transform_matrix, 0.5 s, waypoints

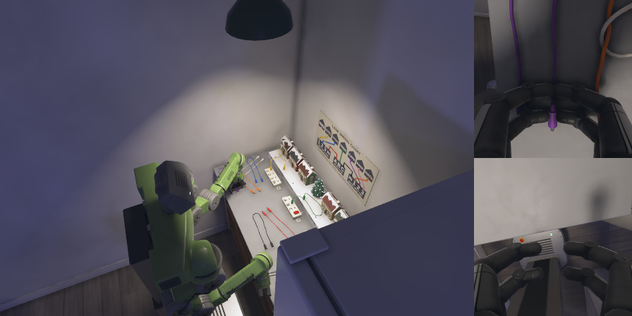R 308 -176 50, 0 0 -100, -18 -98 0, 25, tips 18 -21 131, 18 20 130, -18 21 130, -18 -21 130. L 414 485 -1, -12 -1 -99, 99 9 -12, 0, tips 18 6 131, 18 -7 131, -18 -11 130, -18 12 129. Base. Camera 81 -713 1532, 20 67 -71, 93 -35 -7
right matrix: 0.984 -0.179 0.002 0.308 -0.179 -0.984 0.001 -0.176 0.001 -0.001 -1.000 0.050; gripper: 0.025; thumb: 0.018 -0.021 0.131; index: 0.018 0.020 0.130; middle: -0.018 0.021 0.130; ring: -0.018 -0.021 0.130
left matrix: -0.093 0.989 -0.118 0.414 0.996 0.092 -0.010 0.485 0.001 -0.119 -0.993 -0.001; gripper: 0.000; thumb: 0.018 0.006 0.131; index: 0.018 -0.007 0.131; middle: -0.018 -0.011 0.130; ring: -0.018 0.012 0.129
base: 0.000 0.000 0.000

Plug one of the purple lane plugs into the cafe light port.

right matrix: 0.984 -0.180 0.004 0.308 -0.180 -0.984 0.003 -0.177 0.004 -0.004 -1.000 0.049; middle: -0.018 0.022 0.131
left matrix: -0.093 0.989 -0.118 0.413 0.996 0.092 -0.010 0.485 0.001 -0.118 -0.993 0.012; thumb: 0.018 -0.014 0.114; index: 0.018 0.022 0.105; middle: -0.018 0.017 0.108; ring: -0.018 -0.015 0.109
